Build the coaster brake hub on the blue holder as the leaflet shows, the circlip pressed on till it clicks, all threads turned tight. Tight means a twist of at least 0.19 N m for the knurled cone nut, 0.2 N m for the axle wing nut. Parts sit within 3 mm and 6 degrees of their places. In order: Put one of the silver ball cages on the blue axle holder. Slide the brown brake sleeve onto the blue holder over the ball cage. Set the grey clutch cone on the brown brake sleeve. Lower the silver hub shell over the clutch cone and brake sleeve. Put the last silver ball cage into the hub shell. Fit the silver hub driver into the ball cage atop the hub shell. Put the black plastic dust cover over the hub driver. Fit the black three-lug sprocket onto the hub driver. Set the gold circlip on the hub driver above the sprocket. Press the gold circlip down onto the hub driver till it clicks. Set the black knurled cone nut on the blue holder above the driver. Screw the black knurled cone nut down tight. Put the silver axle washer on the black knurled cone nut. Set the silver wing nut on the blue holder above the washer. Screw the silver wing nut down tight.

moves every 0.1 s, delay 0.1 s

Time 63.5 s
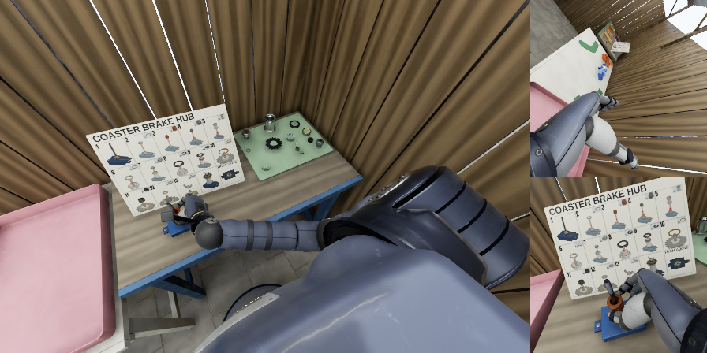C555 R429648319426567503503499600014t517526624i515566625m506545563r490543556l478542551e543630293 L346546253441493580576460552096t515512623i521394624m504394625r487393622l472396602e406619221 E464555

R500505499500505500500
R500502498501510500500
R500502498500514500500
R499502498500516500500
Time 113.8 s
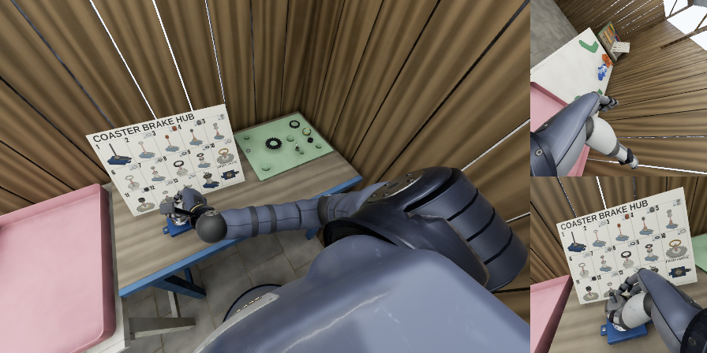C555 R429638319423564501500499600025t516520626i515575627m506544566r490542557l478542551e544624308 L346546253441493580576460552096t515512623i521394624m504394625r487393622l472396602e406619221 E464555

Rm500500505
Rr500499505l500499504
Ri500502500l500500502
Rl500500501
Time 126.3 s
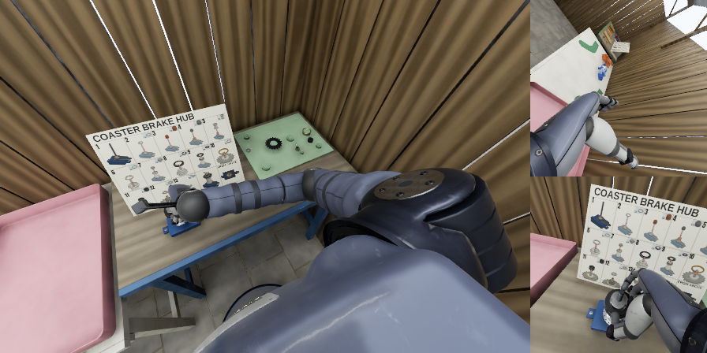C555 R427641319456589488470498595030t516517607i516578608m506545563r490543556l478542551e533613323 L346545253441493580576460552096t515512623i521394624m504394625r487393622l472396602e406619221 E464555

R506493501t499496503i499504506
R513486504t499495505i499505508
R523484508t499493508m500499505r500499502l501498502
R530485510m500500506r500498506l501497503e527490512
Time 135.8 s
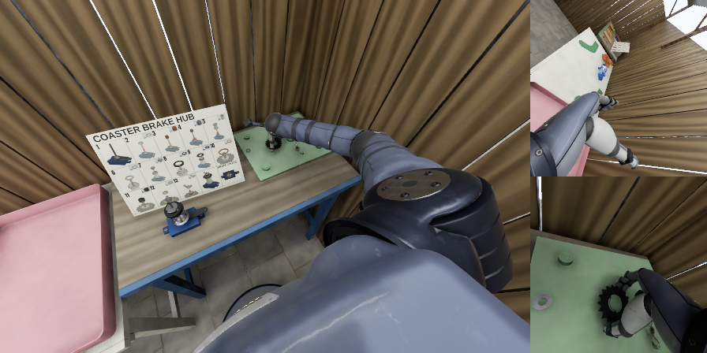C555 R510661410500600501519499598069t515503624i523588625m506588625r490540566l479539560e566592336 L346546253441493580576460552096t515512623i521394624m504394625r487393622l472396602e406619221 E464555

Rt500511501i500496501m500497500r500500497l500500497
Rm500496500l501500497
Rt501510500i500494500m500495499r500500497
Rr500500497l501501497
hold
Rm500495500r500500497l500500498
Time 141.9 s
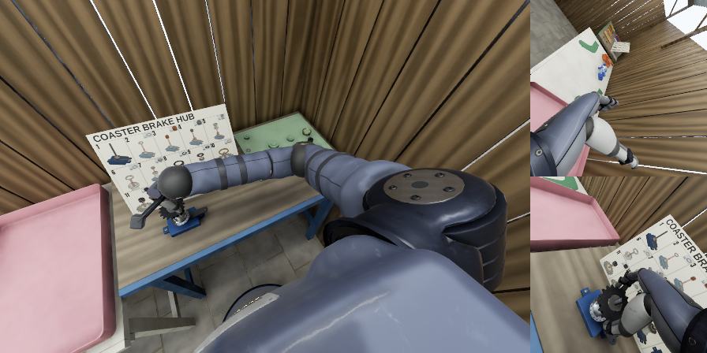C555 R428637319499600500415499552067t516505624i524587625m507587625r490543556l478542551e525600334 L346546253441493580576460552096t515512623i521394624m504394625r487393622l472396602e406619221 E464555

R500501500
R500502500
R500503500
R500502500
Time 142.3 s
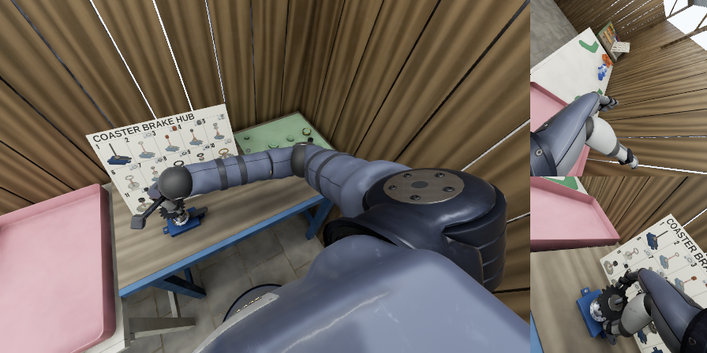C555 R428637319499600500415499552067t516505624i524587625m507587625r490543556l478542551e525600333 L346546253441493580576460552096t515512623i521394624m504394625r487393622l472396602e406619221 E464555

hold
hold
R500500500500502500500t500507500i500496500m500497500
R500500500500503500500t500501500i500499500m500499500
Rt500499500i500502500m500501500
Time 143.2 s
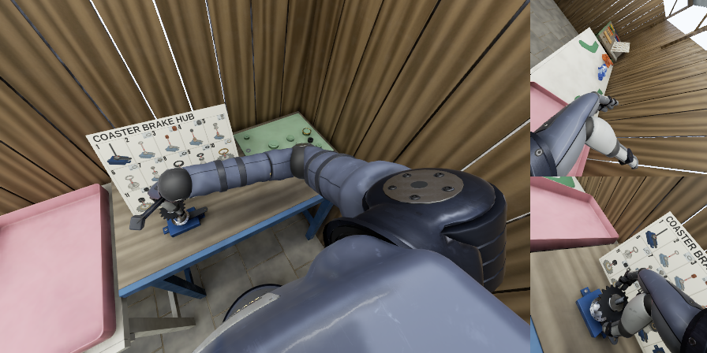C555 R428638319499600500416499554075t516502624i524591625m507591625r490543556l478542551e525601333 L346546253441493580576460552096t515512623i521394624m504394625r487393622l472396602e406619221 E464555

R500484500t500497500r500499503l501498505
R500477499r500498506
R501474500
R504477504r500500503l500500502
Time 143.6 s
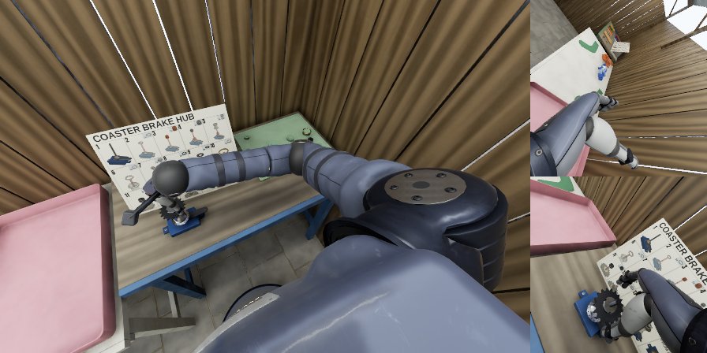C555 R428630319499600500416499554084t515497624i524596625m507596625r490541562l478539556e524599334 L346546253441493580576460552096t515512623i521394624m504394625r487393622l472396602e406619221 E464555

R508483508500500500500r500500502
R508490509r500500502l500500502
R507496507
R504499504r500500502l501500502
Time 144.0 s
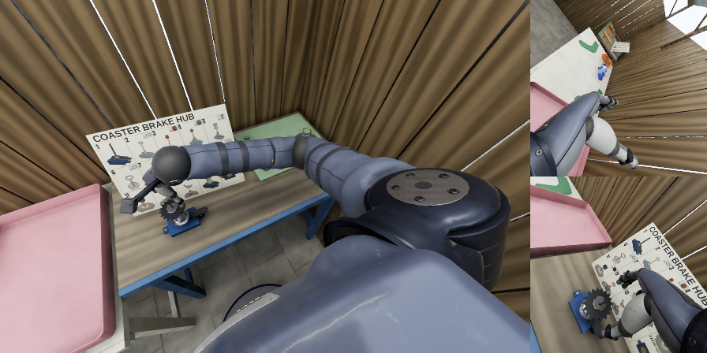C555 R431624322499600500416499554084t515497624i524596625m507596625r490540565l478539558e525595337 L346546253441493580576460552096t515512623i521394624m504394625r487393622l472396602e406619221 E464555

Rr500500501
hold
hold
hold
R500500500t499499500i498502500m499494499
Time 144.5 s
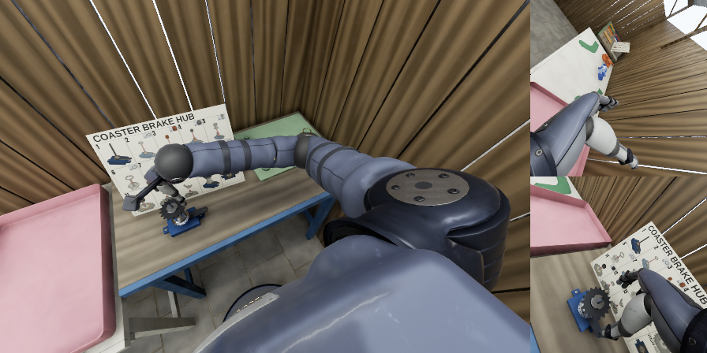C555 R432623322499600500416499554084t515497624i524596625m507596625r490540566l479539559e526595337 L346546253441493580576460552096t515512623i521394624m504394625r487393622l472396602e406619221 E464555

Rt500496500i496505500m498473492
Rt500493499i493507499m498457474
Rt500492499i493507498m500457455
hold
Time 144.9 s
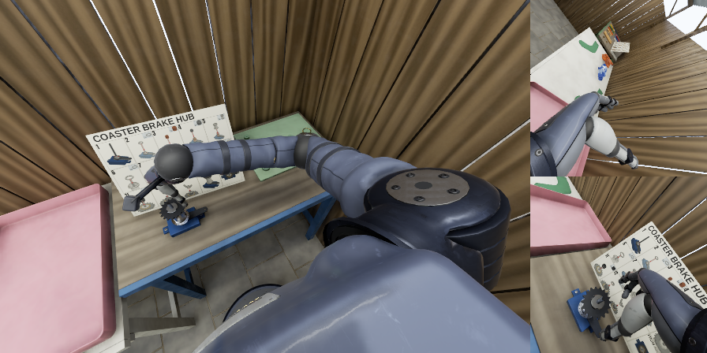C555 R431624322499600500416499554074t515492624i518603625m504559608r490540566l479539559e526595337 L346546253441493580576460552096t515512623i521394624m504394625r487393622l472396602e406619221 E464555

Rm501492480
Rm500498493
Rm500500495
hold
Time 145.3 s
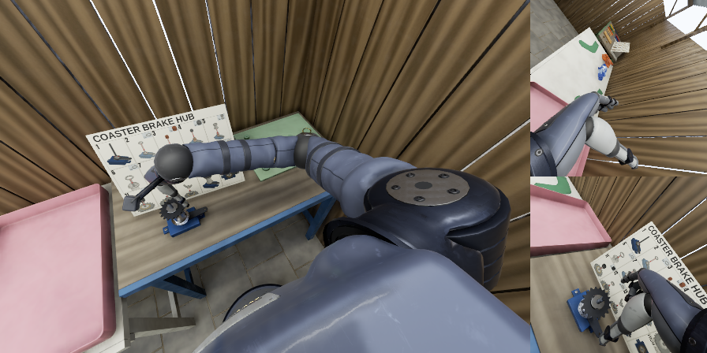C555 R431623322499600500416499554072t515488623i515606623m506543577r490540566l479539559e526595337 L346546253441493580576460552096t515512623i521394624m504394625r487393622l472396602e406619221 E464555

hold
hold
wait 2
R509502507500502501500t500502500i500496501
R519504515500505502500t500510501i500484501
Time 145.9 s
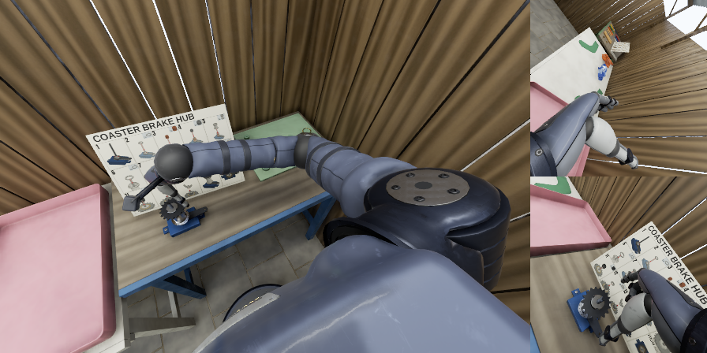C555 R432624323499600500416499554072t515488623i515606624m506544575r490540566l479539559e526595337 L346546253441493580576460552096t515512623i521394624m504394625r487393622l472396602e406619221 E464555

R529506523500508503500t500513501i500482497e535500505
R536508530500511504500t500513499i500485492e543499504
R539509532500514505500t500512493i501488484e547500500
R539509532500516505500t501514485i500496493e546500497
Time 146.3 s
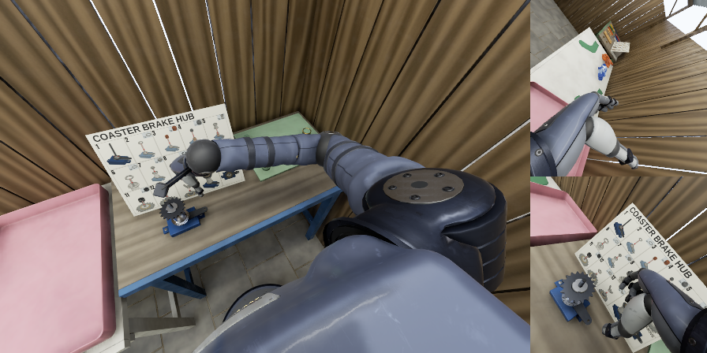C555 R445626334494600501425495566046t515503623i515584619m506544575r490540566l479539559e541595338 L346545253441493581576460552096t515512623i521394624m504394625r487393622l472396602e406619221 E464555

R538508530500517505500t501511485i500497493e543499495
R536508529500518506500t500505497i500497497m500500499e540498493
R535508529500518506500t499501504i501493495m501500497r500500498l500500498e537496492
R536509529500517506500t500500497i500500498m501500500r500499500l500500501
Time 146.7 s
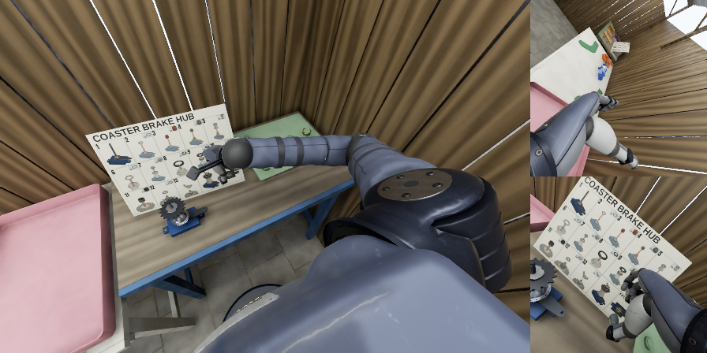C555 R462630347486599504446489583031t516515612i516578609m506544574r490540566l479539559e560595336 L346545253441493581576460552096t515512623i521394624m504394625r487393622l472396602e406619221 E464555

R536509528500517506500t500502495i500499499r500499500l500500501
R535508528500517505500t500500494i500503500r500500501
R535508528500518505500
R535508528500518506500e525489492
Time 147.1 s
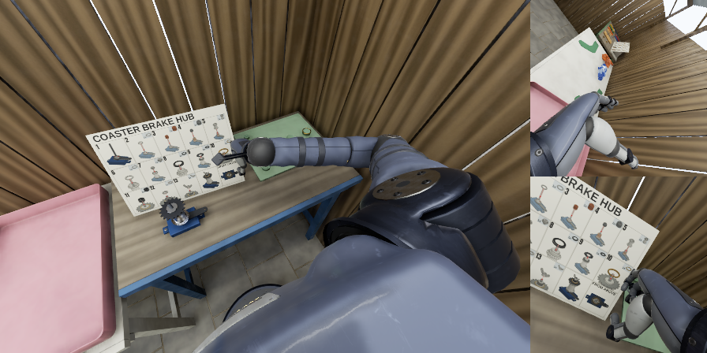C555 R477634360478597508470486594030t516516608i516577607m507544574r490540566l478539560e575593332 L346546253441493580576460552096t515512623i521394624m504394625r487393622l472396602e406619221 E464555

R535508528500517506500e523488493
R536508529500517506500e521488493
R535509528500517506500
R535508529500518505500
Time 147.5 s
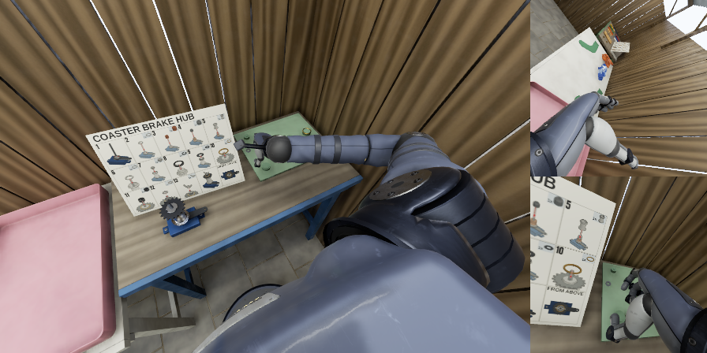C555 R493637372472595515498484599031t516515607i516578607m507544574r490540566l478539560e586588328 L346546253441493580576460552096t515512623i521394624m504394625r487393622l472396602e406619221 E464555

R535508528500518505500
R535508528500517506500
R535508528500517506500
R535508528501518505500
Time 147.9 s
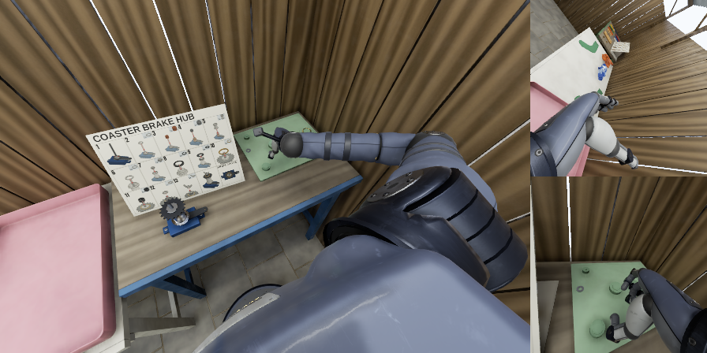C555 R508641385468592522525486596031t516515607i516578607m507544574r490540566l478539560e592584325 L346546253441493580576460552096t515512623i521394624m504394625r487393622l472396602e406619221 E464555

R535509528500518505500e505495498
R535509528500517506500e504495499
R535507528500517506500e503498499
R534508527500518506500e501501499
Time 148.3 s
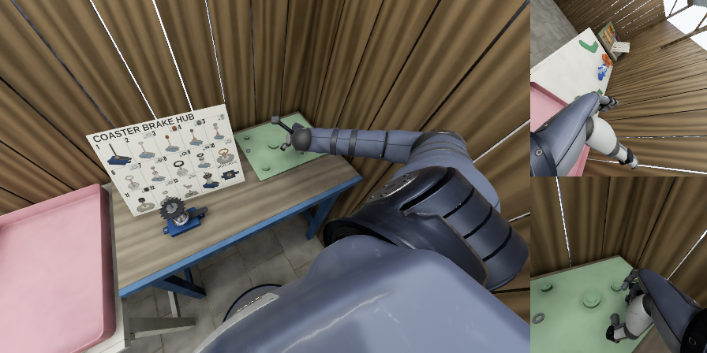C555 R524645398467589531551489585031t516515607i516578607m507544574r490540566l478539560e594582324 L346546253441493580576460552096t515512623i521394624m504394625r487393622l472396602e406619221 E464555

R535508529500518505500
R535508529500517505500
R536509530500516505500
R537509530500514505500
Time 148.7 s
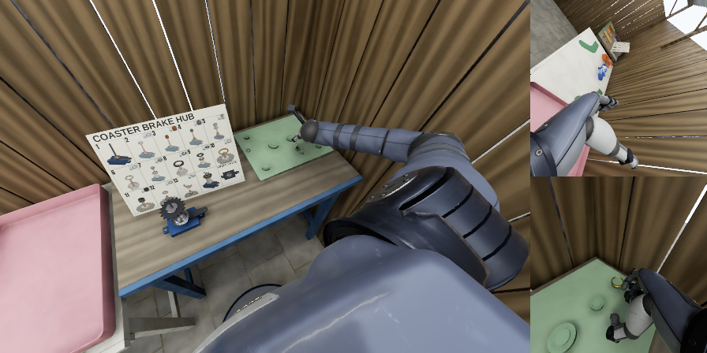C555 R540648411469587539572495569031t516515607i516578607m507544574r490540566l478539560e594583324 L346545253441493580576460552096t515512623i521394624m504394625r487393622l472396602e406619221 E464555

R533507526500511504500
R526505521501508502500
R518504515501506501500
R512502509
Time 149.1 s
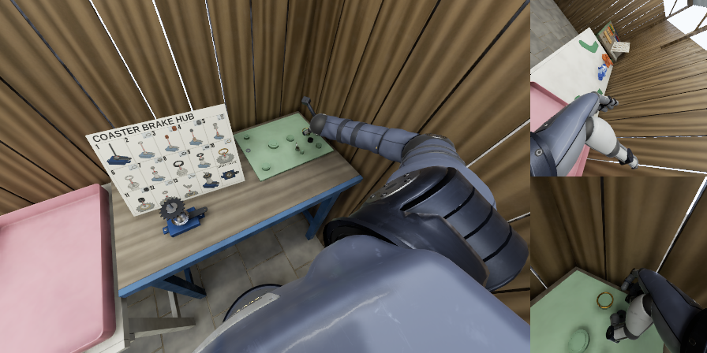C555 R553651422471585544582499557031t516515607i516578607m507544574r490540566l478539560e592585324 L346545253441493580576460552096t515512623i521394624m504394625r487393622l472396602e406619221 E464555

R505501504500501500500
R502500501500501500500
hold
R500499500
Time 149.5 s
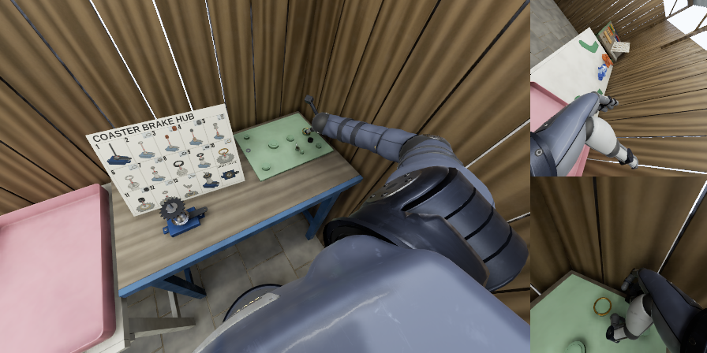C555 R555652423471585545583499555031t516515607i516578607m507544574r490540566l478539560e591586325 L346545253441493580576460552096t515512623i521394624m504394625r487393622l472396602e406619221 E464555

Re500496502
hold
hold
R496506505
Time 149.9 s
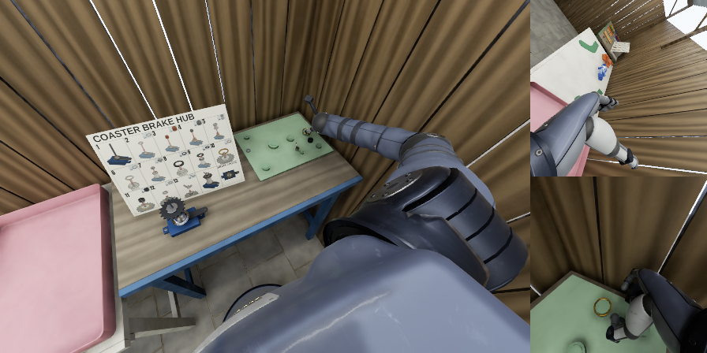C555 R555652424472585545583499555031t516515607i516578607m507544574r490540566l478539560e591585325 L346546253441493580576460552096t515512623i521394624m504394625r487393622l472396602e406619221 E464555

R492511510
R490515514
R490516515
R491515511
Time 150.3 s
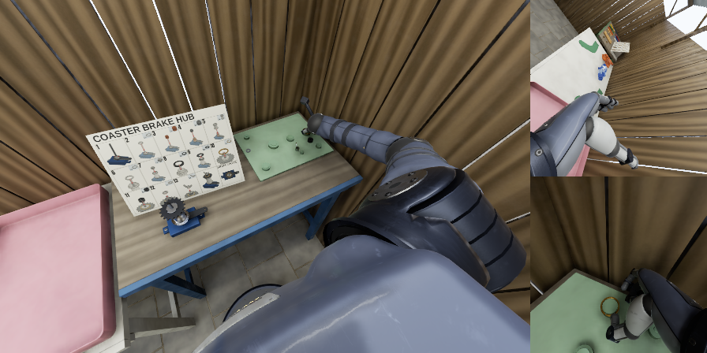C555 R552657428471585544583499555031t516515607i516578607m507544574r490540566l478539560e585590327 L346546253441493580576460552096t515512623i521394624m504394625r487393622l472396602e406619221 E464555

R494513507
R498511504
R499508502
R499505500
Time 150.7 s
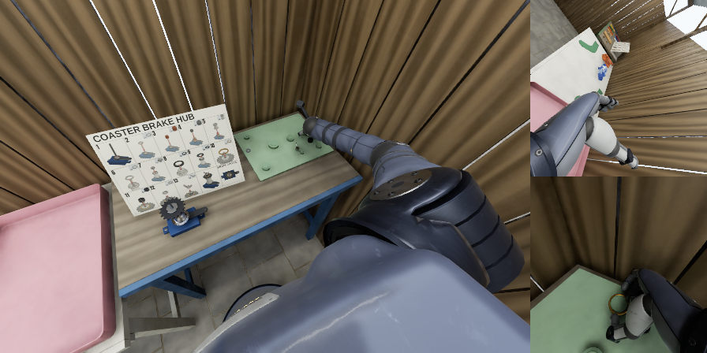C555 R550663431471585545583499555031t516515607i516578607m507544574r490540566l478539560e578595329 L346546253441493580576460552096t515512623i521394624m504394625r487393622l472396602e406619221 E464555

hold
hold
Rt500503499i500496500
Rt500505499i500495500
Ri500495500
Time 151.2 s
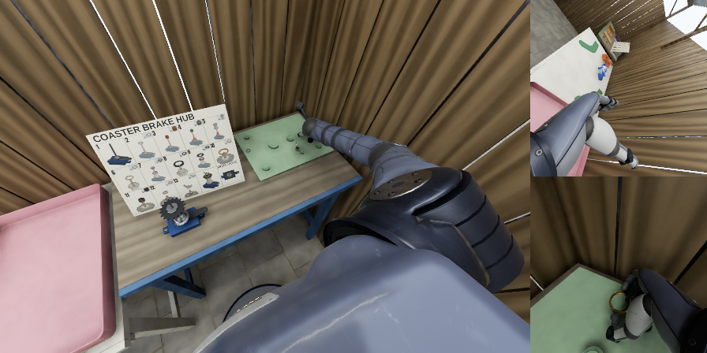C555 R550663431471585545583499555030t516516607i516578607m507544574r490540566l478539560e577596328 L346546253441493580576460552096t515512623i521394624m504394625r487393622l472396602e406619221 E464555

Rt501505500i501495500
Ri501495500
Rt500501500i500498500
Rt500500499i500498499m499500499r500500499l500500499
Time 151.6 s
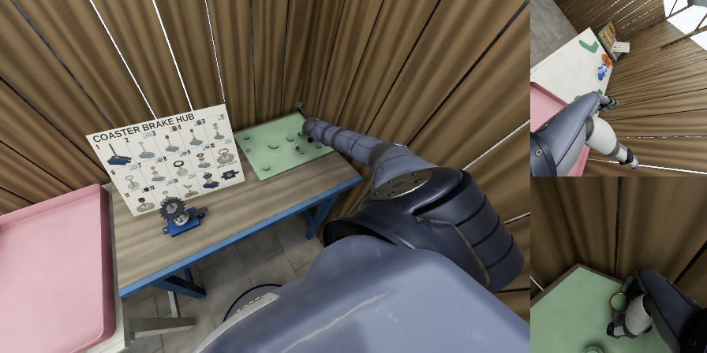C555 R550663431472585545583499555022t517521607i517572608m507544574r490540566l478539560e577596328 L346546253441493580576460552096t515512623i521394624m504394625r487393622l472396602e406619221 E464555

Rt499502499i500497499m500500497r500500497l501500497
Rt500501499i500498499
Rt500503499i500497499m500500497r500500497l501500497
Rm500500497r500500497
